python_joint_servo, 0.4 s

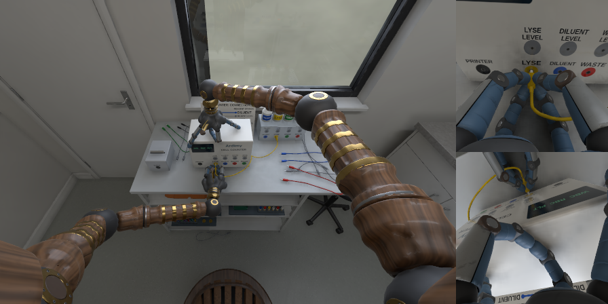R joints 6 83 -99 64 86 -79 32, 778 74 1054, 1 -1 -100, 90 44 1, 0, tips 0 -9 155, 134 0 166, 0 7 155, -144 0 159. L joints 45 43 -124 92 -42 -69 -117, 709 72 871, 95 1 -30, 23 -68 70, 9, tips 0 15 179, 16 -2 180, -1 -14 179, -13 1 179. Torso joints 503. Base. Head 0 50. Camera 109 1 1743, 64 0 -77, 0 -100 0
right.servo_j([0.103, 1.447, -1.727, 1.108, 1.507, -1.380, 0.565])
right.gripper.move(0.000)
right.move_thumb(0.000, -0.009, 0.155)
right.move_index(0.134, 0.000, 0.166)
right.move_middle(0.000, 0.007, 0.155)
right.move_ring(-0.144, 0.000, 0.159)
left.servo_j([0.793, 0.742, -2.171, 1.611, -0.730, -1.198, -2.045])
left.gripper.move(0.009)
left.move_thumb(0.000, 0.015, 0.179)
left.move_index(0.016, -0.002, 0.180)
left.move_middle(-0.001, -0.014, 0.179)
left.move_ring(-0.013, 0.001, 0.179)
torso.move(0.503)
base.move(0.000, 0.000, 0.000)
head.move(0.001, 0.874)

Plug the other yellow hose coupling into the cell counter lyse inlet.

right.servo_j([0.105, 1.428, -1.726, 1.091, 1.513, -1.365, 0.544])
right.move_thumb(0.000, -0.009, 0.158)
right.move_index(0.123, 0.000, 0.173)
right.move_middle(0.000, 0.004, 0.155)
right.move_ring(-0.136, 0.000, 0.165)
left.servo_j([0.788, 0.747, -2.161, 1.606, -0.722, -1.189, -2.047])
left.gripper.move(0.000)
left.move_thumb(0.000, 0.004, 0.173)
left.move_index(-0.001, 0.000, 0.169)
left.move_middle(0.000, 0.002, 0.170)
left.move_ring(0.003, 0.000, 0.170)
torso.move(0.502)
